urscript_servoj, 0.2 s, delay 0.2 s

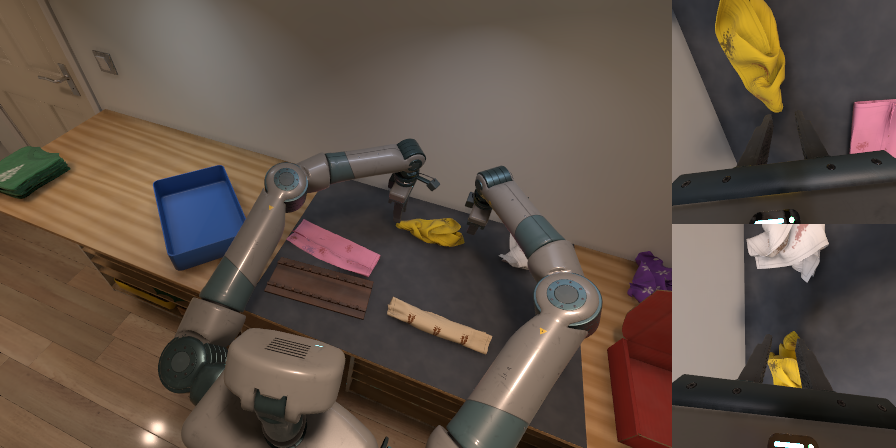R joints 116 18 -115 64 -77 71 -50, 832 -156 1011, 37 -1 -93, -93 -4 -37, 40. L joints 111 10 -107 58 108 -84 -43, 779 65 988, 15 -1 -99, -99 -3 -15, 38. Torso joints 571. Base. Camera -41 -122 1820, 60 30 -74, 49 -87 3
servoj([2.0184, 0.3182, -1.9986, 1.1102, -1.3359, 1.2425, -0.8690]) # right
rq_move(175) # right
servoj([1.9384, 0.1751, -1.8667, 1.0078, 1.8900, -1.4614, -0.7508]) # left
rq_move(180) # left
set_torso([0.571])
set_base([0.000, 0.000, 0.0000])

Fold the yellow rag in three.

servoj([2.0085, 0.3062, -1.9951, 1.0704, -1.3347, 1.2475, -0.9010]) # right
servoj([1.9289, 0.1480, -1.8637, 0.9472, 1.8994, -1.4864, -0.7696]) # left
rq_move(174) # left
set_base([0.000, 0.000, -0.0005])
